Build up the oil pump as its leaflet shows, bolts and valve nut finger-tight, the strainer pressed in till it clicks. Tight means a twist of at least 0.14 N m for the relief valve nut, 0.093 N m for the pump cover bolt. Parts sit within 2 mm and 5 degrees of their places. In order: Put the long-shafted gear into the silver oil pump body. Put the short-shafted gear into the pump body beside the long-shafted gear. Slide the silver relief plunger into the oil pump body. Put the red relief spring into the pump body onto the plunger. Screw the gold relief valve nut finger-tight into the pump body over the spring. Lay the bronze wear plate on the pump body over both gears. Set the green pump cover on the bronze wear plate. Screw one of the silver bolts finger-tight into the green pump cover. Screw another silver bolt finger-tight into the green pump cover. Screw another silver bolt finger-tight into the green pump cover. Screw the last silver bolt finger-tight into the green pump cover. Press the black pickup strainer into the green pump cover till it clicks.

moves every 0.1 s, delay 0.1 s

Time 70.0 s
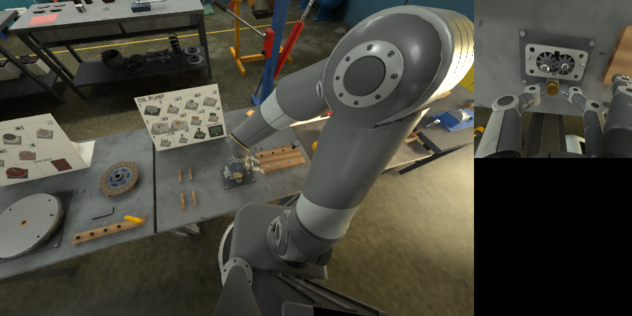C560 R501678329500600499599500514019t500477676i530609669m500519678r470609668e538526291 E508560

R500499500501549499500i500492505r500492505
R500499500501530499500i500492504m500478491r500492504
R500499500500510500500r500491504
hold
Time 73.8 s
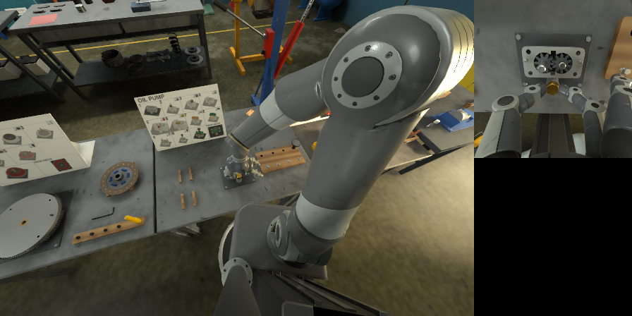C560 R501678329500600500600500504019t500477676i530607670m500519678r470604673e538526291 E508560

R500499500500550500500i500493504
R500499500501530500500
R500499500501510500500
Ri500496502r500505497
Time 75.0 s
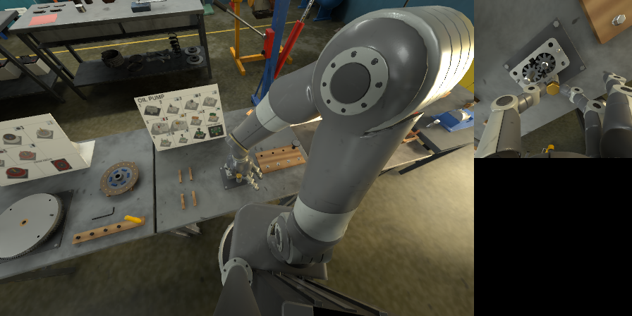C560 R501678329500600500596500473026t500474676i530601674m500523678r470603673e537525290 E508560

R501500500500448500500t500496500i500516490m500505500r500513491
R500500500500447500500i500515490r500517487
R500500500500447500500i500511492
R500500500500447500500i500509492r500507494e514504509
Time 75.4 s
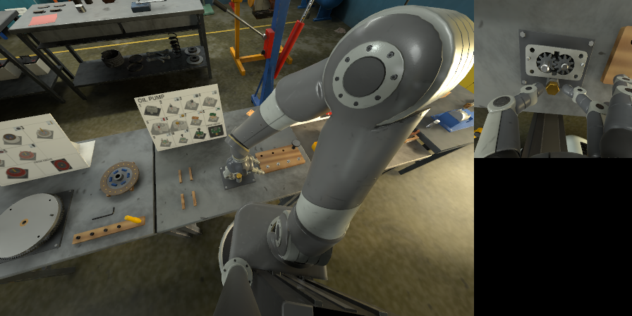C560 R501678329500600500585500552035t500470676i530617664m500528678r470615665e541526292 E508560

R500500500499447500500i500507494r500506495
R500500500499450500500i500505495
R499500500500470500500
R500500500500490500500r500505496
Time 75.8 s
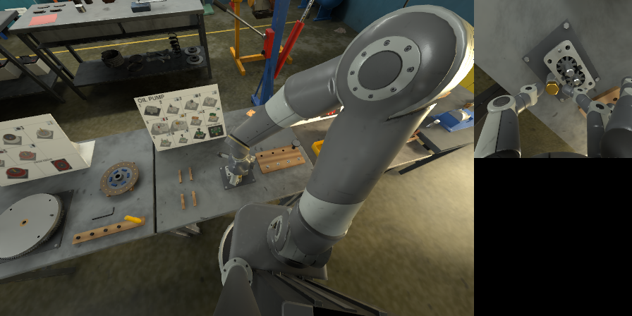C560 R501678329500600500534500594035t500470676i530623658m500528678r470618663e546528296 E508560

Rr500505496
Rr500505496
R500500500500497500500t500504500m500495500r500504496
R500500499500478500500t500505500m500494500
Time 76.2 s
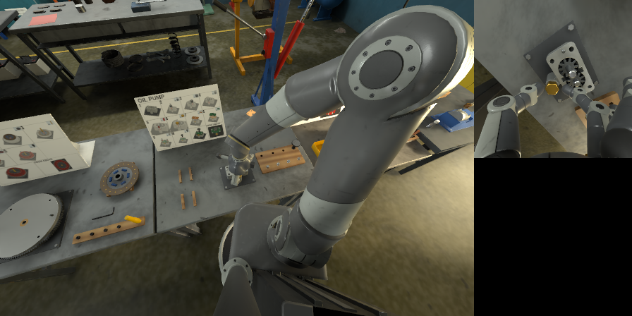C560 R501678329500600500530500595034t500470676i530624657m500527678r470623659e546528296 E508560

R500500500500461500500e513505507
R500500500500471500500t500505500m500494500
Rt500505500m500494500
Rt500500501m500494500
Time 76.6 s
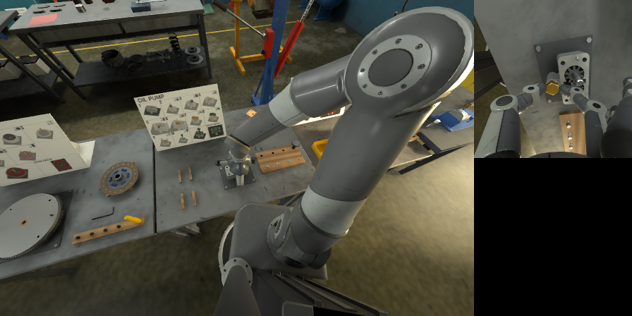C560 R501678329500600500492500600022t500475676i530624657m500521679r470624657e550529298 E508560

R500500500500505500500t500502499m500495498
R500500500500524500500t500508497i500497503m500487495r500495504
R500500500500544500500t500514495i500494505m500480491r500493506
R500500500500552500500t500515494i500493506m500478490r500492506
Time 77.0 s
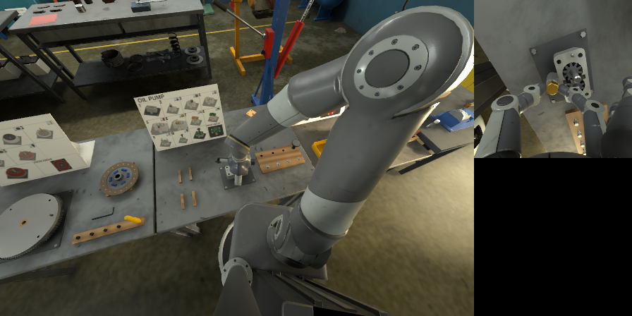C560 R501678329500600500528500596020t500476676i530622659m500519678r470621660e546528296 E508560

R500500500500554500500t500515495i500492506r500492506
R500499500500554500500i500492506m500478491r500492506e489497493
R500499500500553500500i500492506r500492505
R500499500500553500500i500492505r500492505
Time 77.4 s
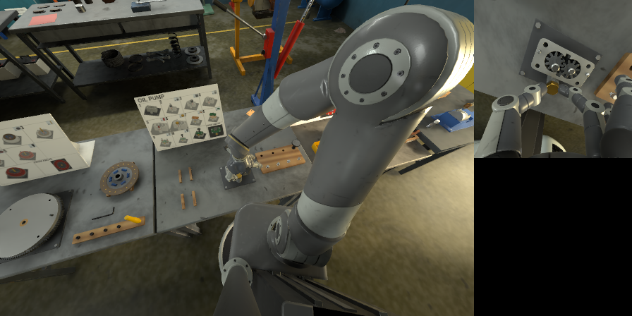C560 R501678329500600499590500544019t500477676i530613666m500519678r470612667e541526293 E508560

R500499500501553500500i500492505r500492505
R500499500501553500500i500492505r500492505
R500499500500550500500i500492505r500492504
R500499500500530500500i500492504r500491504
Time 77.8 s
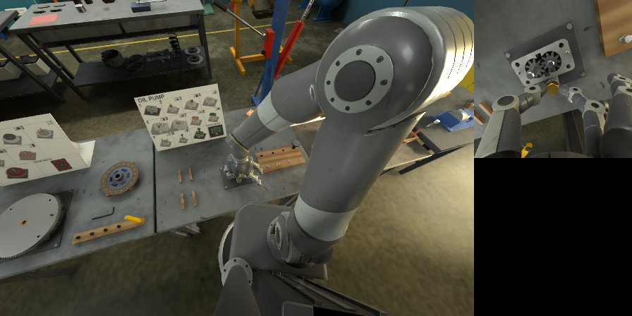C560 R501678328500600500594500465019t500477676i530604672m500519678r470602672e536525290 E508560

R500499501500510500500i500492504r500492504
hold
Ri500496502
Rt500510496i500498501m500483493r500499500
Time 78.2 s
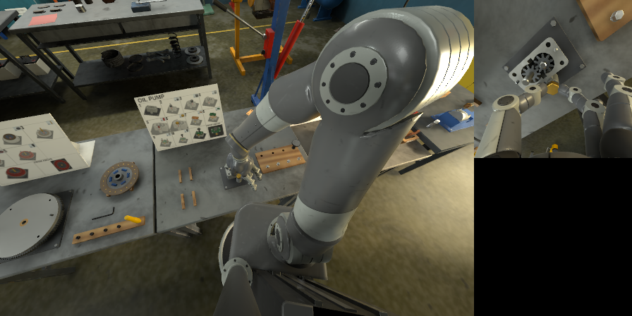C560 R501678328500600500590500457019t500477676i530596676m500519678r470594676e535525289 E508560

Rt500503499i500501500m500494498r500501499
R500499500500499500500t500499500i500502499m500501500
R500499500500498500500t500498500m500502500
R500500500500495500500t500497500m500503500e504501502
R500500500500476500500t500496500m500503500e507501505
R501500500500456500500t500494500i500513493m500507500r500514493
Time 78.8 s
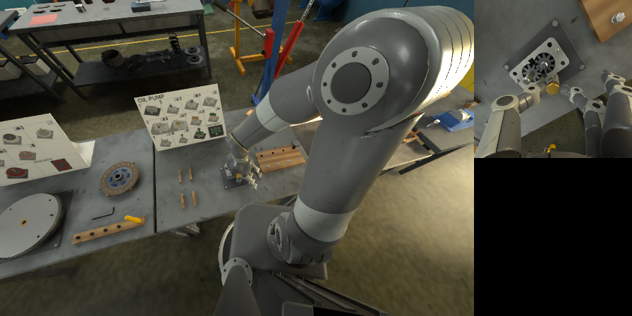C560 R501678329500600500594500465025t500475676i530597675m500522679r470595675e537525290 E508560

R500500500500448500500t500496500i500517490r500520489
R500500500500447500500i500516490m500504500r500517490
R500500501500446500500i500515489r500516489e513503507
R500500500500446500500i500512491r500511492
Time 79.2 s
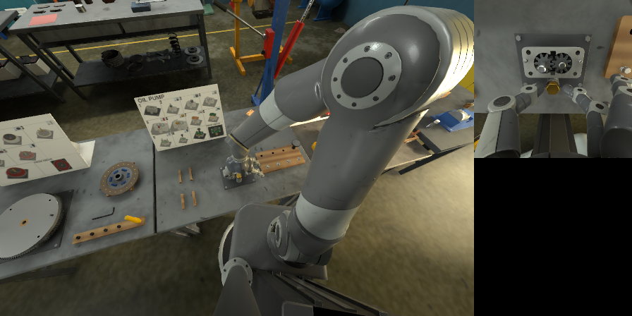C560 R501678329500600500590500543035t500470676i530613666m500528679r470613666e541526293 E508560

R500500500500447500500i500509493m500500499r500509493
R500500500500451500500
R500500500500470500500i500502498r500502498
hold
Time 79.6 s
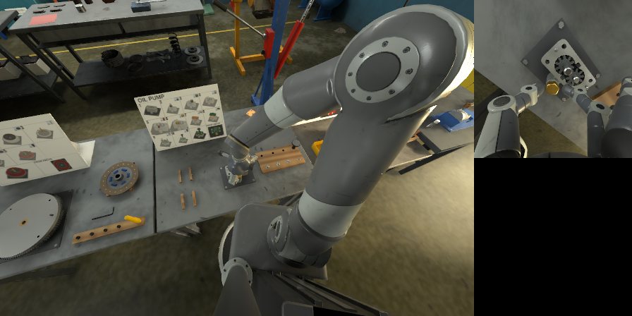C560 R501678329500600501536500593035t500470676i530624658m500528678r470623658e545527295 E508560

R500500500499499500500
R500500500
R500500500500501500500
hold
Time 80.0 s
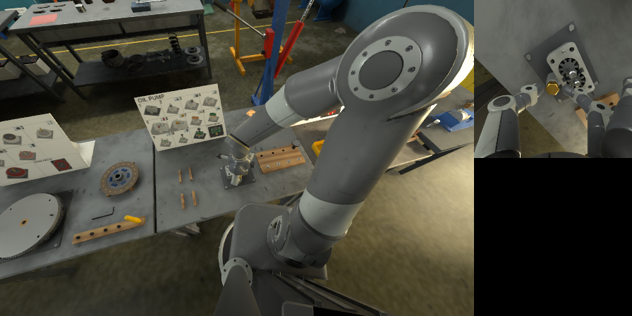C560 R501678329500600500532500595035t500470676i530625657m500528678r470625657e546528295 E508560

hold
R500500500500477500500t500504500m500497500e510503506
R500500500500457500500t500505500m500496500
R501500501500470500500t500505500
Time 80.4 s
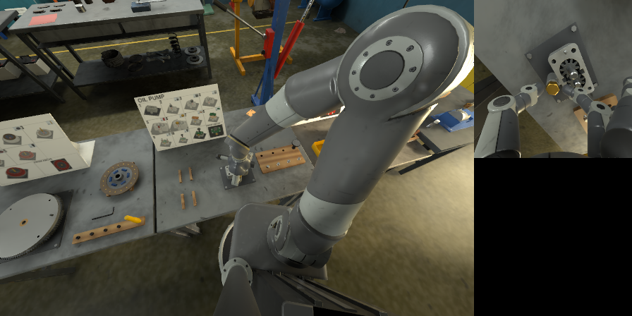C560 R501678329500600500509500600033t500471676i530625657m500527678r470625657e549529297 E508560

R500500500t500505500m500496500
Rt500505500m500496500
R500500500500505500500t500499500m500496500
R500500501500524500500t500499500m500496501
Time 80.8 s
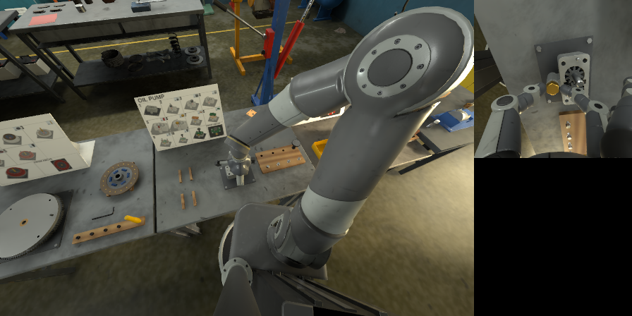C560 R501678329500600500493500600023t500476676i530625657m500522678r470625657e549529298 E508560

R500500501500544500500m500496500
R500500500500552500500t500505499m500497499
R500500499500554500500t500511497i500495505m500490496r500495505e488496492
R500500499500554500500t500516494i500493506m500482492r500493506
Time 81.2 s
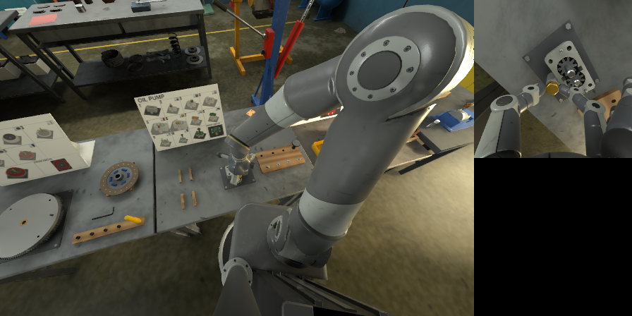C560 R501678329500600500556500583023t500474676i530625657m500521678r470625657e543527294 E508560

R501500500500553500500t500516494i500493506m500479491r500493506
R501499500501553500500t500516494i500491507m500479491r500492506
R501499500500553500500i500493505r500492506
R500499500500553500500i500495503r500492506e492498495
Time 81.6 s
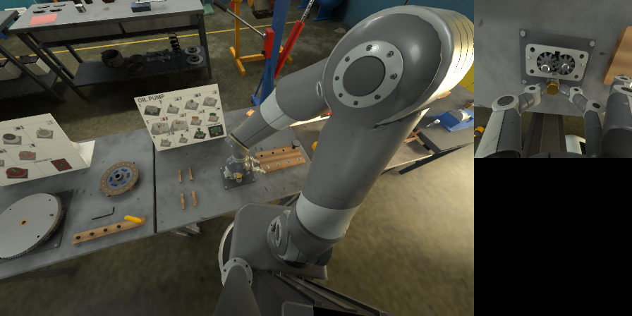C560 R501678329500600500599500514020t500477676i530612667m500520677r470616664e538526291 E508560

R500499500500550500500i500498501r500492505
R500499500500530500500r500492505
R501499501500510499500t500514495m500479491r500493504
R501499501t500511496i500504497m500482493r500492504
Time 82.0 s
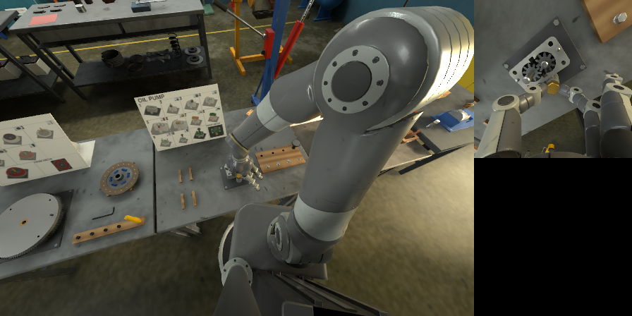C560 R501678328500600500590500457019t500478675i530603673m500520678r470606671e536525290 E508560

Rt500513496m500480492
Rt500510497i500504497m500484494r500496502
Rt500504499i500502499m500494498r500502499
R501499501500499500500t500499500i500502499m500501500r500505498
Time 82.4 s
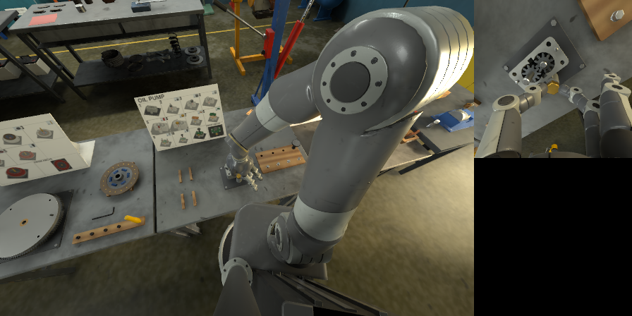C560 R501678328500600500590500457020t500478676i530601675m500520678r470600674e536525290 E508560

Rt500498500m500502500r500504498
R501500501500495500500t500497500m500503500
R500500500500475500500t500496500m500504500
R500500500500455500500t500494500i500510493m500505500r500510493
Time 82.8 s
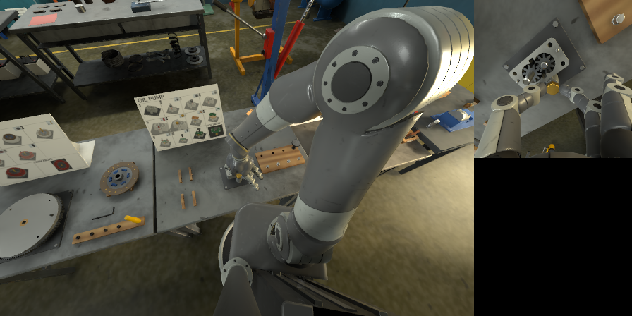C560 R501678329500600500596500473026t500474676i530603673m500523678r470604672e537526290 E508560

R500500500500448500500i500516489r500515490e511502506
R500500500500447500500t500497500i500513491m500503500r500516489
R500500500500447500500r500512491
R500500500500446500500i500510491r500507494
